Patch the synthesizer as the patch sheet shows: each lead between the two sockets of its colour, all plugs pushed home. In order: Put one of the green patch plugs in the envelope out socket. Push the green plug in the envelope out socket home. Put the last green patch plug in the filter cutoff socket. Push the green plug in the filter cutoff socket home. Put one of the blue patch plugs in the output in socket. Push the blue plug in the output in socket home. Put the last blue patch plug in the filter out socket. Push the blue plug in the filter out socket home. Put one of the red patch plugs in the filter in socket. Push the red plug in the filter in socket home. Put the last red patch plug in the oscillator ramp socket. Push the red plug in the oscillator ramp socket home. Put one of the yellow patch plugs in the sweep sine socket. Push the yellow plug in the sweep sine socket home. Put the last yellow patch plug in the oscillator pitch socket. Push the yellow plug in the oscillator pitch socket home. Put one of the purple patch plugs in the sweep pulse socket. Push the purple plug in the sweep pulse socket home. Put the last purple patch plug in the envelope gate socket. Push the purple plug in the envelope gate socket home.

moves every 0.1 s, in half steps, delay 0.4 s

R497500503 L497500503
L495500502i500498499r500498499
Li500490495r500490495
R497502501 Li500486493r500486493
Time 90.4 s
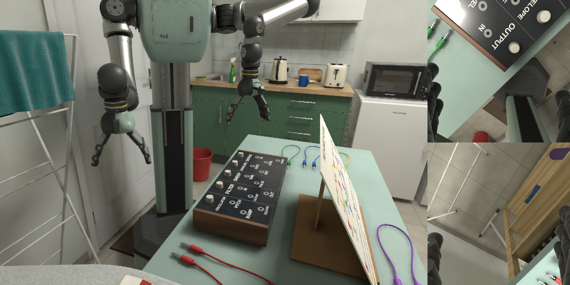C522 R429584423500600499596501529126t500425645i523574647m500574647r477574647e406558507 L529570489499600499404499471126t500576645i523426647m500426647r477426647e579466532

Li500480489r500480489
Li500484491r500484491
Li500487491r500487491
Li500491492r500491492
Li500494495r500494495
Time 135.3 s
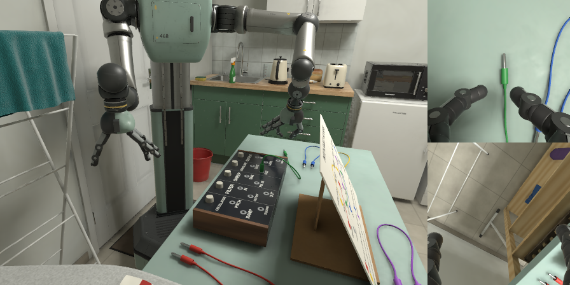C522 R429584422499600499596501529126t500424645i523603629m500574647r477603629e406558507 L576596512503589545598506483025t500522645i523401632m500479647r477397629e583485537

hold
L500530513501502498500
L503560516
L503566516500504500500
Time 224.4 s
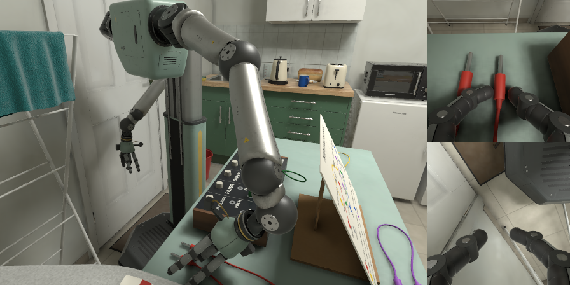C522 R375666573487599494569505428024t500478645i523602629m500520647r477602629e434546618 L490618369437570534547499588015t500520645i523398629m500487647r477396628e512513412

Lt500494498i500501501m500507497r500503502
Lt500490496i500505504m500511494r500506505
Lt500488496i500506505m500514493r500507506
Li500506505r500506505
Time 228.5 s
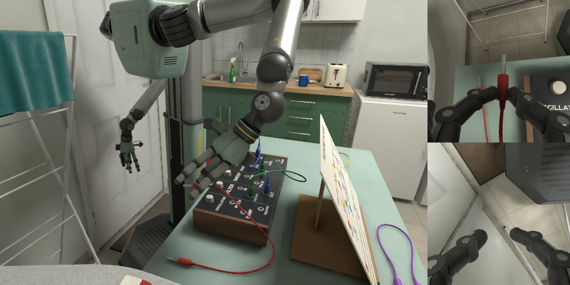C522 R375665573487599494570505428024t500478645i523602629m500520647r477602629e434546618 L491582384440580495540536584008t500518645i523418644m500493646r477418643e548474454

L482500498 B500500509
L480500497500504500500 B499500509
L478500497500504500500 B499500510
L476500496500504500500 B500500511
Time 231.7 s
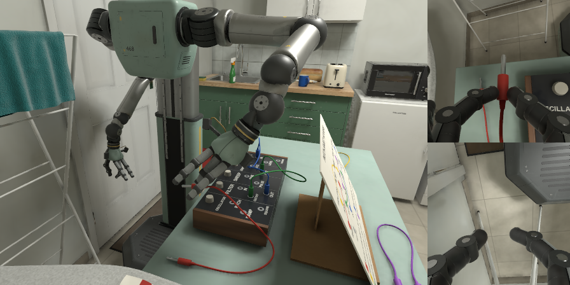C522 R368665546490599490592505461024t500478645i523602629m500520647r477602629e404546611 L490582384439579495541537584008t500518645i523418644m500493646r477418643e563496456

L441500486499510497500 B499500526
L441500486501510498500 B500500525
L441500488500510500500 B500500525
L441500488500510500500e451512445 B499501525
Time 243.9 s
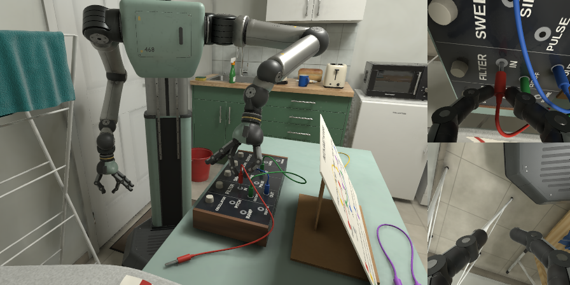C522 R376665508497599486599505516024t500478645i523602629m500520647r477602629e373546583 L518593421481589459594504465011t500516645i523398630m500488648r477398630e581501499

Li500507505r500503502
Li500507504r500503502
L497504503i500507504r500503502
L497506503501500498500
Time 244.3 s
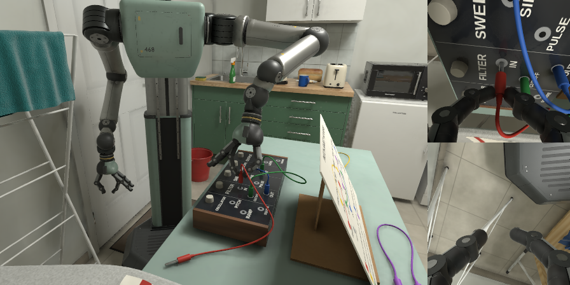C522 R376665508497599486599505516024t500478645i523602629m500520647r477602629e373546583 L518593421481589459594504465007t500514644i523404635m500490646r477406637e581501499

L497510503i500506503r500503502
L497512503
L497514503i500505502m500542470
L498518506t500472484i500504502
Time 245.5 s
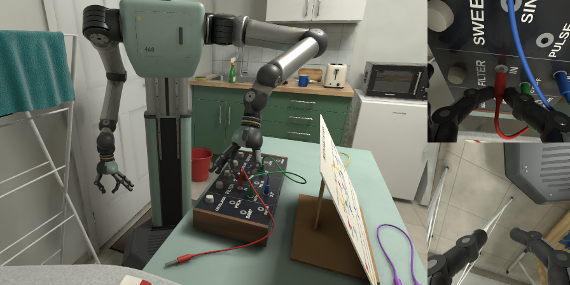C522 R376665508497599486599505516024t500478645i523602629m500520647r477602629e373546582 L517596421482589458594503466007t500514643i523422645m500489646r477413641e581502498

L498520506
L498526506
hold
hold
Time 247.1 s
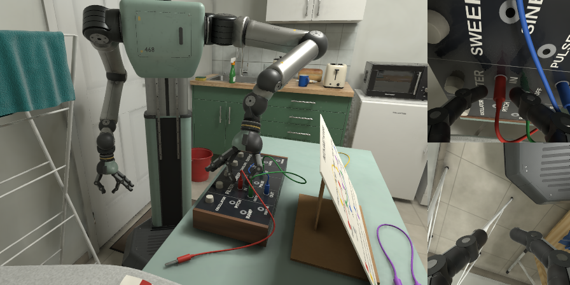C522 R376665508497599486599505516024t500478645i523602629m500520647r477602629e373546583 L518599421482589459594503466026t500522645i523398630m500479647r477398629e581504498

L503468516
L506454525
L507442534
L509426535
L506416532
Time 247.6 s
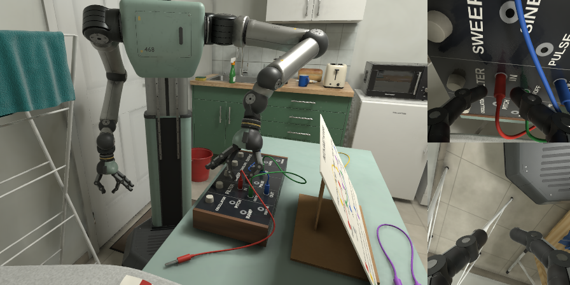C522 R376665508497599486599505516024t500478645i523602629m500520647r477602629e373545583 L518597422482589459594503465025t500522645i523398630m500479647r477397629e581503499

L503410522
L501408515
L500406513
L498412512e504470518
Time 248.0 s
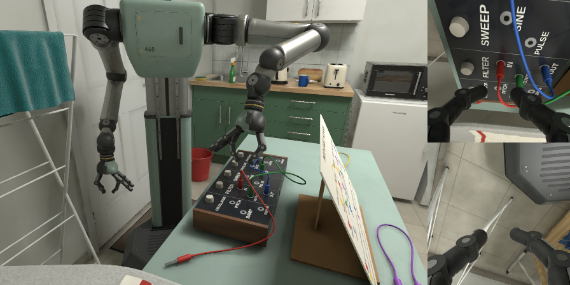C522 R376665508497599486599505516024t500478645i523602629m500520647r477602629e373545583 L521583429482589459594503465025t500522645i523398630m500479647r477397629e585497506

L497446508e504478514
L497482503
L496498501
hold
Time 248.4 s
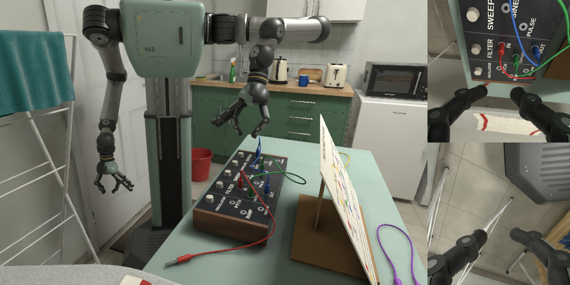C522 R376665508497599486599505516024t500478645i523602629m500520647r477602629e373545582 L522563432482589459594503465025t500522645i523398630m500479647r477398629e587490512

hold
hold
L492500504
L492498504
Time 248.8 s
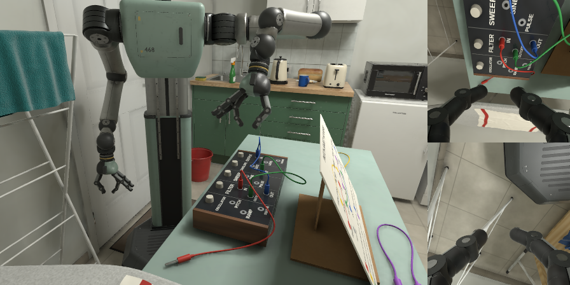C522 R376665508497599486599505516024t500478645i523602629m500520647r477602629e373546583 L522558433482589459594503465025t500522645i523398630m500479647r477397629e587487513

hold
hold
hold
B500500495
B500501481
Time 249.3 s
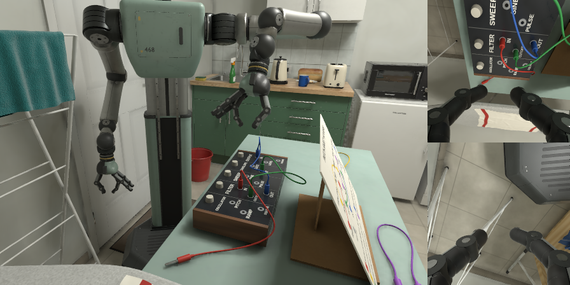C522 R376665508497599486599505516024t500478645i523602629m500520647r477602629e373546583 L522558433482589459594503465025t500522645i523398630m500479647r477398629e587487513

B500503464
B500504453
B500504454
B500503465
B500501482
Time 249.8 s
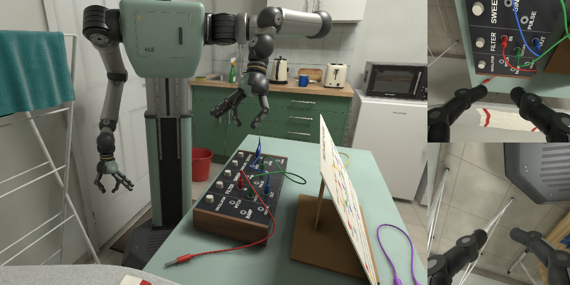C522 R376665509497599486599505514024t500478645i523602629m500520647r477602629e374546584 L520558431481589459593503463025t500522645i523398630m500479647r477398629e586486509

hold
hold
L495500502
hold
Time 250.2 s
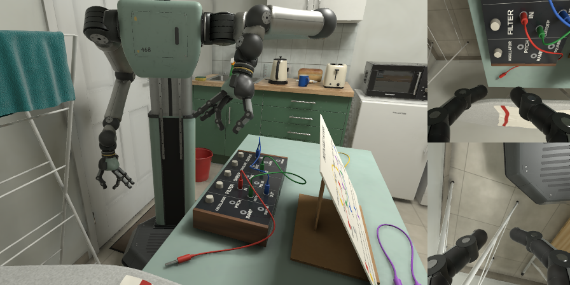C522 R374665518495599487600505501024t500478645i523602629m500520647r477602629e382546593 L506558422476589462587503451025t500522645i523398630m500479647r477397629e582486491

hold
hold
hold
L495502496508478496500
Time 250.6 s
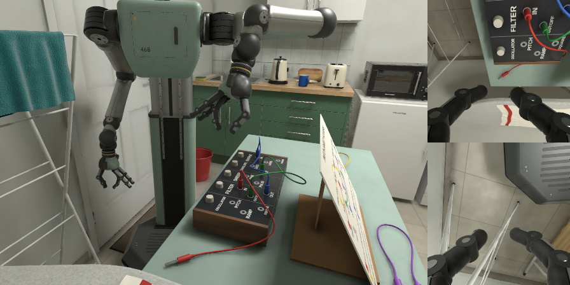C522 R373665519495599487600505500024t500478645i523602629m500520647r477602629e382546593 L505558422475589462587503451025t500522645i523398630m500479647r477398629e582486490

R497502501 L493506489515456493500
L489506483519448494500
L486508485520446496500e453468435
L490508486522446497500e455450446
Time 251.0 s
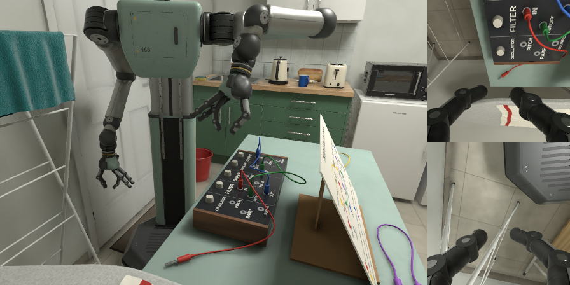C522 R373665519495599487600505500024t500478645i523602629m500520647r477602629e382546593 L506558422476590463588504453025t500522645i523398630m500479647r477397629e582487490

L494504487522448499500e454446456
L494506487520448503500e459454467
L493506485520448505500e463466472
L493508485519448507500e467484474
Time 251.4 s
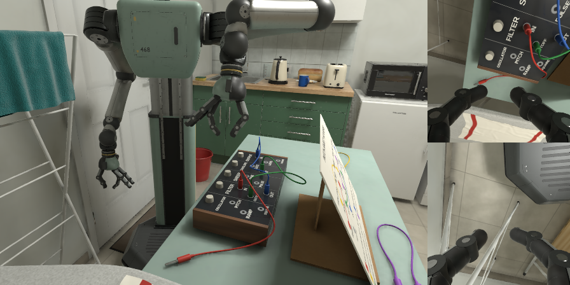C522 R373665518495599487600505500024t500478645i523602629m500520647r477602629e382546593 L504560418493595471599505490025t500522645i523398630m500479647r477398629e572481475

L493508485518448508500e479500480
L494508485518448510500
L493510485517448512500
L490518473516450514500
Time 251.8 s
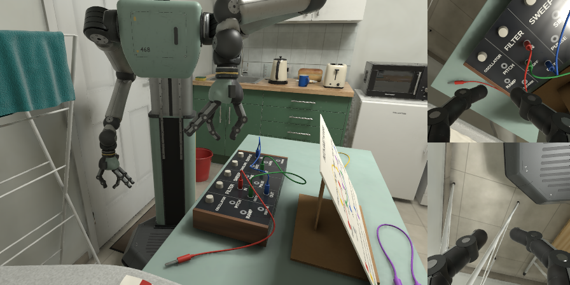C522 R373665519495599487600505500024t500478645i523602629m500520647r477602629e382546593 L504562414499599485595506530025t500522645i523398630m500479647r477398629e562469466

L487526457516450516500
L482534441514450520500
L477540431512452521500
L479546427512452521500
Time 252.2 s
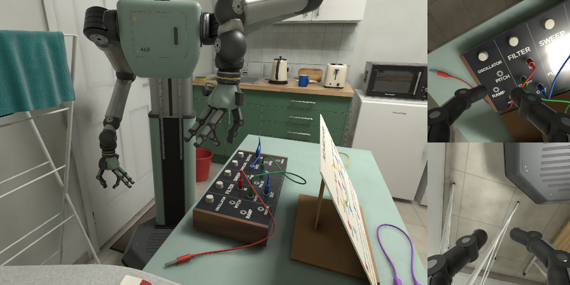C522 R373665519495599487600505500024t500478645i523602629m500520647r477602629e382546593 L503564410494600497575507566025t500522645i523398630m500479647r477398629e558469462

L479546427509452524500
L479546433508452526500
L480546442505452527500
L480548453505454529500
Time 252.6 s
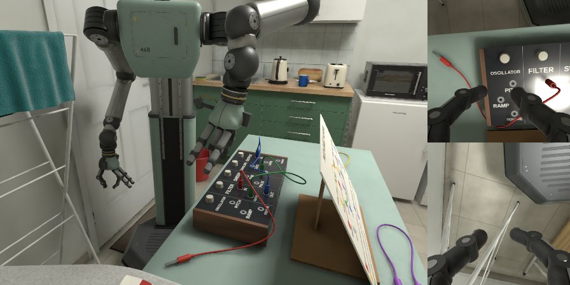C522 R373665519495599487600505500024t500478645i523602629m500520647r477602629e382546593 L499572396479598504545507589025t500522645i523398630m500479647r477398629e553478456

L481548462504454531500
L483550464501454534500
L482550466496454535500
L482550466495454532500
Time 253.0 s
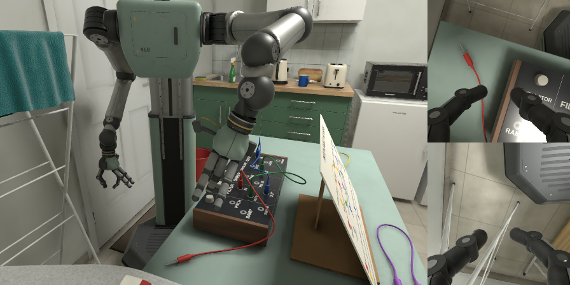C522 R373665519495599487600505500024t500478645i523602629m500520647r477602629e382545593 L495581381459591499509505599025t500522645i523398630m500479647r477398629e549490452

L481546470494458530500
L487530483493472519500
hold
hold
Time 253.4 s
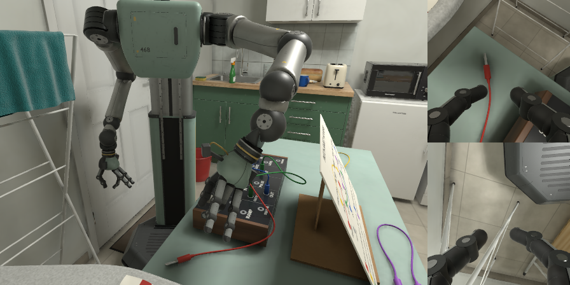C522 R374665519495599487600505500024t500478645i523602629m500520647r477602629e382545593 L492592371441579483474502597025t500522645i523398630m500479647r477398629e552505455

L494498504
L493504502
L482528498
L468554493
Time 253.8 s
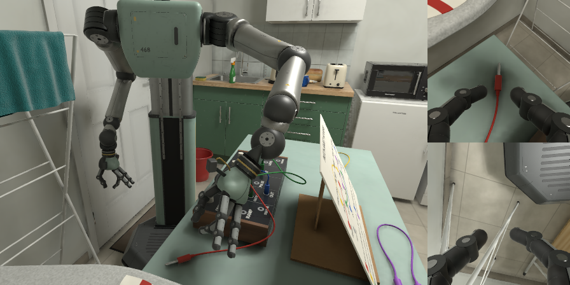C522 R373665519495599487600505500024t500478645i523602629m500520647r477602629e382545593 L490597367436571471458500591025t500522645i523398630m500479647r477398629e555516460

L465564492
L470560494e430532469
L481552500e440526477
L492540504
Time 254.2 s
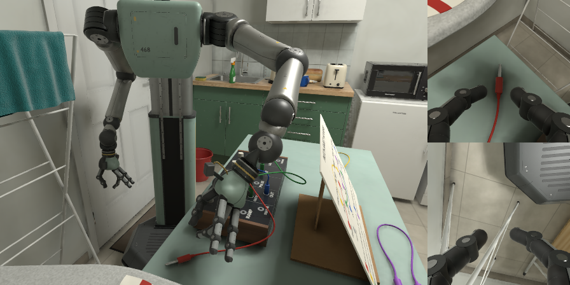C522 R374665519495599487600505500024t500478645i523602629m500520647r477602629e382545593 L488601366436571470458500591025t500522645i523398630m500479647r477398629e553517459

L497532508500498500500
L497526508
L497520508
L497516508500500500500
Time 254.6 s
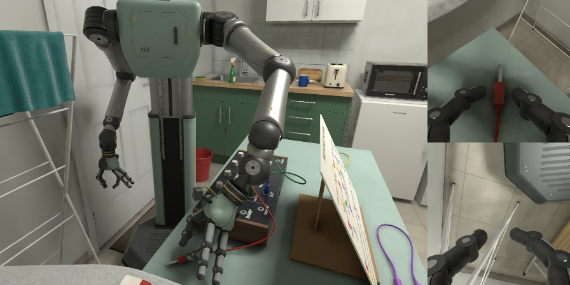C522 R373665519495599487600505500024t500478645i523602629m500520647r477602629e382545593 L483613364436571471459500591025t500522645i523398630m500479647r477398629e543523455

Lr500499499
hold
L497510508r500499499
Lt500500501
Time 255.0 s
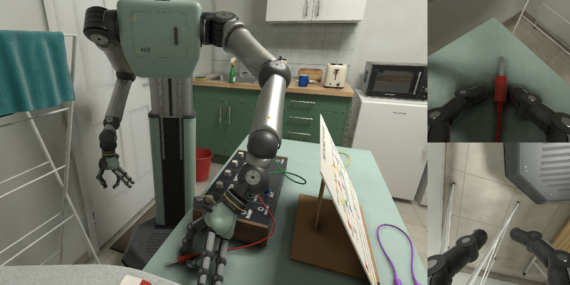C522 R373665519495599487600505500024t500478645i523602629m500520647r477602629e382545593 L483618364436571470458500591025t500522645i523398630m500479647r477397629e540526454

Lr500499499
L497514508
L497516508
hold
hold
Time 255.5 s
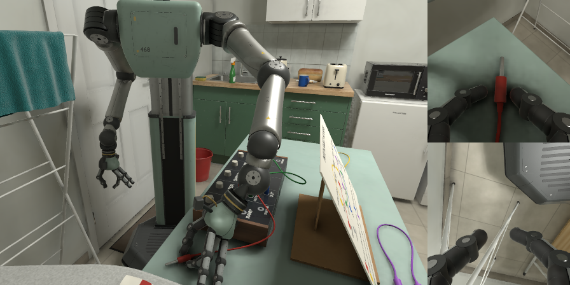C522 R373665519495599487600505500024t500478645i523602629m500520647r477602629e382546593 L483618364435570470458500591025t500522644i523398630m500479647r477397629e539527454

L497518509t500497500m500504500r500501500
Lt500496500m500505500
Lt500496500m500505500
Lt500496500m500505500
L497520508t500495500m500505500
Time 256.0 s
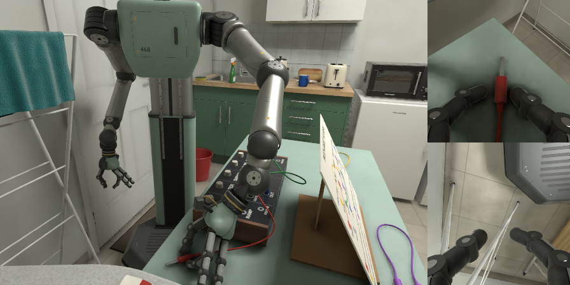C522 R373665519495599486600505500024t500478645i523602629m500520647r477602629e382546593 L483618364435570470458500591025t500522645i523398630m500479647r477397629e538527454

Lm500505500
Lt500500501m500505500
Lt500501500m500505500
Lt500500499m500505500
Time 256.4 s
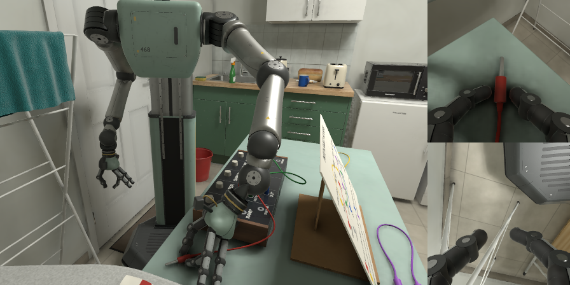C522 R373665519495599486600505500024t500478645i523602629m500520647r477602629e382546593 L483618364435570470458500591020t500522645i523398630m500485647r477398629e539527454

Lt500499500m500506500
Lt500497499m500503498
Lt500493499i500502501m500507496r500501501
Lt500490498i500505505m500511494r500505504
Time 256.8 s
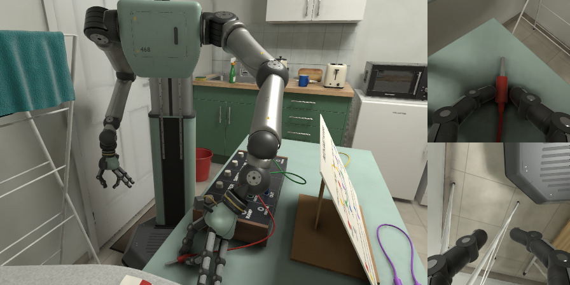C522 R373665519495599486600505500024t500478645i523602629m500520647r477602629e382546593 L483618364435570470458500591015t500522645i523398630m500490647r477398630e538527454

Lt500489497i500506505r500508507
Li500506505r500510508
Li500506505r500510508
Li500507505r500509507
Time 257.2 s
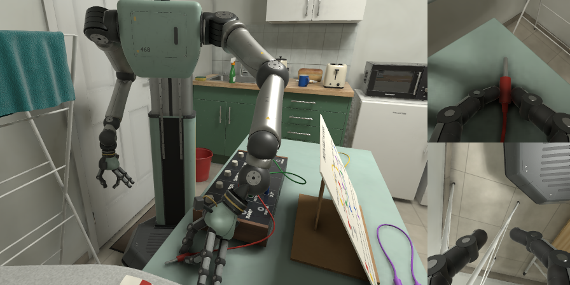C522 R373665519495599486600505500024t500478645i523602629m500520647r477602629e382546593 L483618364435570470458500591011t500523644i523398630m500495646r477398630e538527454

Li500507505r500508506
L496514511t500488497m500511494
L496500511t500487496i500505503m500513493r500507506
L499476510i500503502r500506505
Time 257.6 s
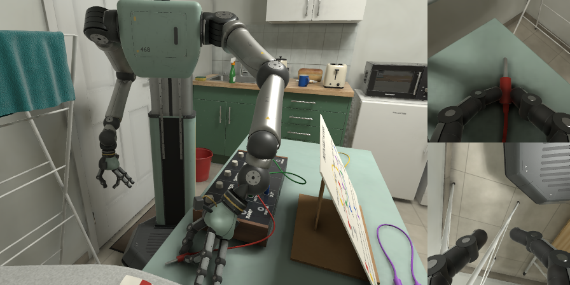C522 R373665519495599486600505500024t500478645i523602629m500520647r477602629e382546593 L483618364436570469458501591008t500522644i523405636m500496645r477400632e539527454

L499438510t500489497r500506505
L502412511501506496500t500490497i500502501m500513493r500506505
L510416520505516485500t500491497i500501500m500512494r500506504
R497504503 L517428523507526473500m500511494e477424462
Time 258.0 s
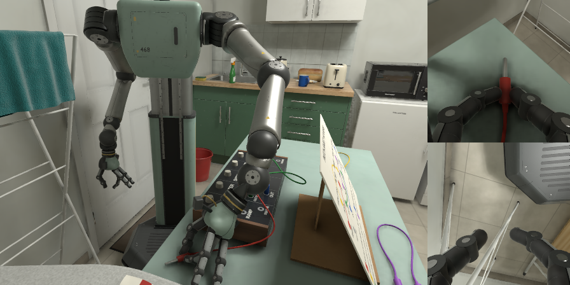C522 R373665519495599487600505500024t500478645i523602629m500520647r477602629e382546593 L483618364436571469458501591007t500521644i523412640m500496645r477401632e540527454

L522448527508534465500t500490497i500502501m500513493r500504502e456420455
L524458529506538460500t500489496i500504502m500514492r500504502
L527460533502538456500r500504502
L528460535501540454500m500515492r500505503
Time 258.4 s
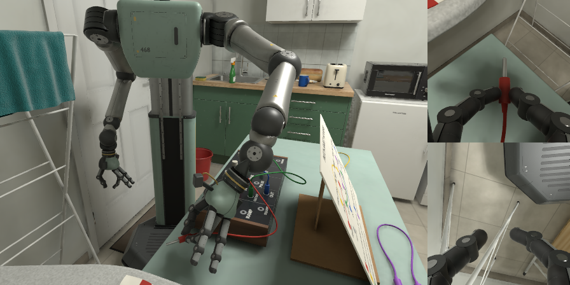C522 R374665519495599487600505500024t500478645i523602629m500520647r477602629e382545593 L484602365438574474463502593007t500520644i523415642m500496645r477409639e547517455

L528462535497540454500i500503501r500505503
L527462533494540456500
L526464534492538455500
L526466534488536456500i500502501r500501500
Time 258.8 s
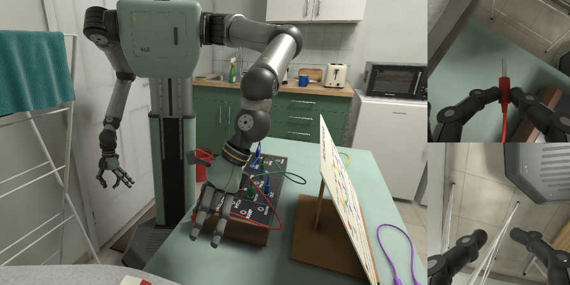C522 R373665519495599487600505500024t500478645i523602629m500520647r477602629e382545593 L490592371457590490489506599007t500520644i523418643m500496645r477414641e543500448

L525470532488534456500e477458494
L526470530487532453500t500491497m500513494
L524470527485530452500t500489497m500514493r500502501
L526474530482530454500m500515493r500503501
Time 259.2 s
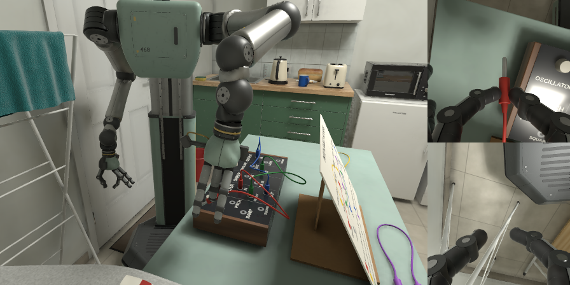C522 R373665519495599487600505500024t500478645i523602629m500520647r477602629e382545593 L498584377487599494521509597007t500520644i523421645m500496645r477419644e539486446

L524474529480530455500m500515492
L526474530477530456500
L526476530475530457500e487482500
L524484529473530461500
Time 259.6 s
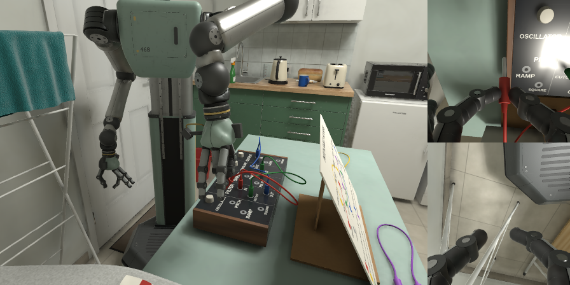C522 R373665519495599487600505500024t500478645i523602629m500520647r477602629e382545593 L504578383518597482547508588007t500520644i523422645m500495645r477420644e535476446

L519508526475526468500
L513538524482518479500
L502572518491510489500t500490496
L497586514t500494498m500510496
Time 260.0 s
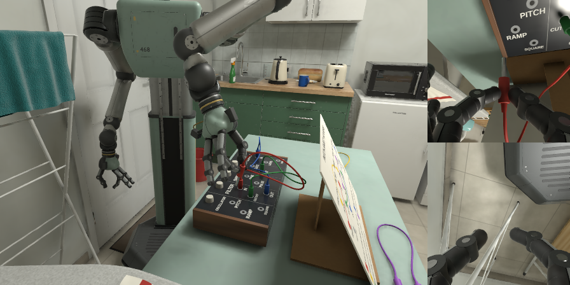C522 R374665519495599487600505500024t500478645i523602629m500520647r477602629e382545593 L511572388541581459567503574007t500520645i523422645m500495645r477423645e531469446

L496576511t500496499i500499499m500507497r500499500e493558489
L495550509
L493524508i500498499m500507497r500498499
Li500497499r500498499
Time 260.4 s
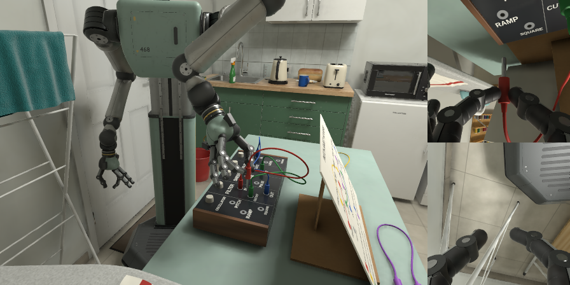C522 R373665519495599487600505500024t500478645i523602629m500520647r477602629e382545593 L515578392546567443578500563007t500520645i523422645m500495645r477423645e526475443

Li500497499r500497498
hold
hold
hold
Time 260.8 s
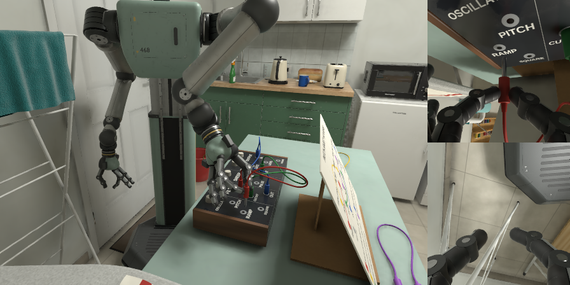C522 R373665519495599487600505500024t500478645i523602629m500520647r477602629e382545593 L514590393547567442578500563008t500520645i523422645m500495646r477421645e523483441

hold
L494506498504500499500
L490510492509500499500
L489512494508500501500
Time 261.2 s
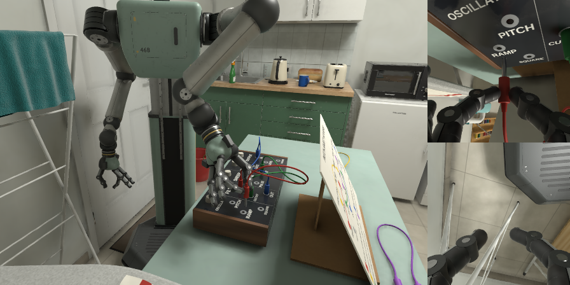C522 R374665519495599487600505500024t500478645i523602629m500520647r477602629e382546593 L515590393547567443578500563008t500520645i523419644m500495646r477419643e523483441

L492510499
L495510502502500501500
L497512503
L496514505
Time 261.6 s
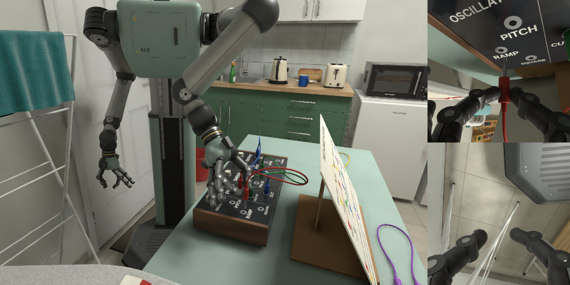C522 R374665519495599487600505500024t500478645i523602629m500520647r477602629e382546593 L514591392547569445578498563008t500520645i523419644m500495646r477419643e523484441

L496514505e516524501
Le522522503
L498504506
hold
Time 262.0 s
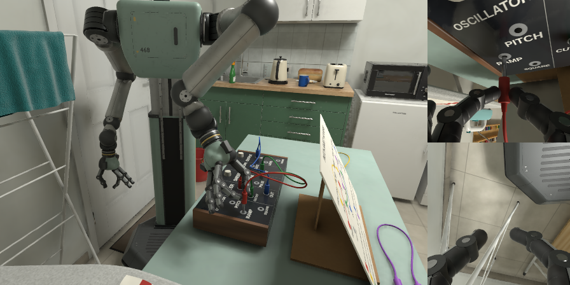C522 R373665519495599487600505500024t500478645i523602629m500520647r477602629e382546593 L513594391546570446578497563008t500520645i523419644m500495646r477419643e523485441

hold
hold
Lt500496498i500499499m500506497r500499500
L497502503t500498500m500503499
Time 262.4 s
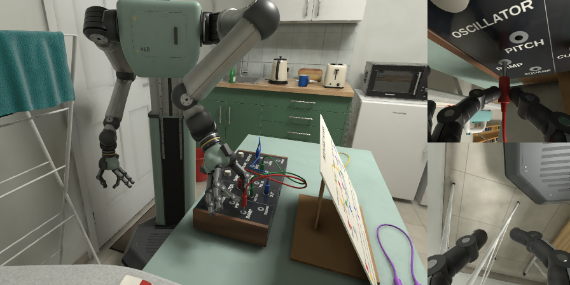C522 R374665519495599487600505500024t500478645i523602629m500520647r477602629e382545593 L513596391546570446578497563008t500520645i523419644m500495646r477419643e524488441

Lt500501500i500500501m500499500r500501500
L498502506502500501500i500500501r500501500
L502498505512498513500t500501500m500499500e565502520
L506492502522498527500t500501500m500499500e612506537
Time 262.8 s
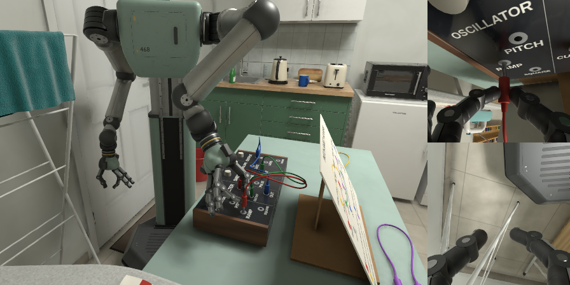C522 R373665519495599487600505500024t500478645i523602629m500520647r477602629e382545593 L513596391546570446578497563008t500521645i523419643m500495646r477418643e524488441

L511488499526500534500t500502500i500501500m500498500e621504548
L511488499524500534500t500504500i500497498m500494500r500496498
L503490499514500520500i500493496m500494500r500493496
L496496501506500506500t500501500i500493496m500494500
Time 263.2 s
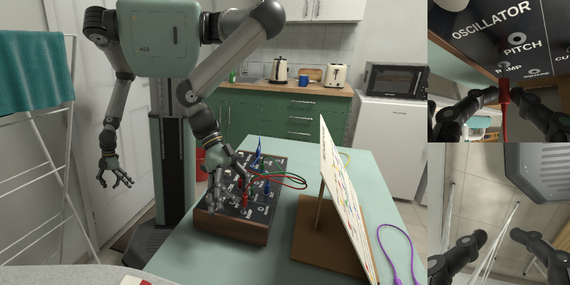C522 R373665519495599487600505500024t500478645i523602629m500520647r477602629e382545593 L514596391542576451578498563011t500522645i523418644m500493646r477419643e528488442

Li500492495m500495500r500492496
Lt500498499i500490493m500495500r500492495
L498500506t500497499i500490492r500491494
Lt500496500i500490492r500490493
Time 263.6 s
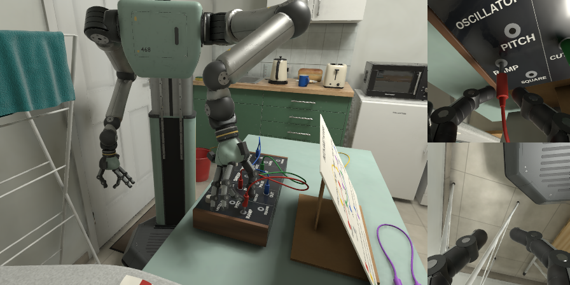C522 R374665519495599487600505500024t500478645i523602629m500520647r477602629e382545593 L516594390527589462578504563019t500525645i523415642m500488646r477415641e546486450

Li500493494r500492494
Li500495496
L495500502500500500500r500498498
Lt500499500i500498499
